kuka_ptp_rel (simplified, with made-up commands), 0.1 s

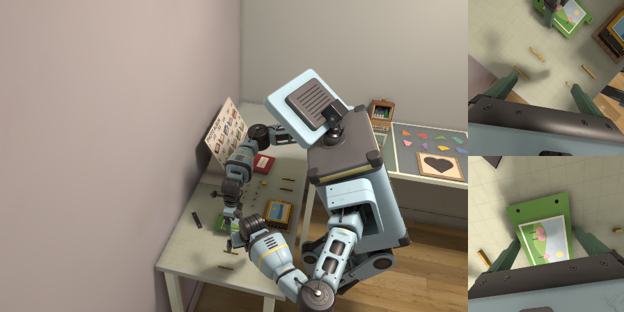R joints 108 2 -96 79 -98 82 85, 480 60 18, 0 -1 -100, -10 -100 1, 110. L joints 93 74 -68 131 -92 73 -12, 407 259 114, 14 -32 -94, -92 -38 -1, 106. Torso joints 400. Base. Camera 333 1130 1222, 10 -78 -61, -99 -13 0

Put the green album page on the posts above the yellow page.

; hold
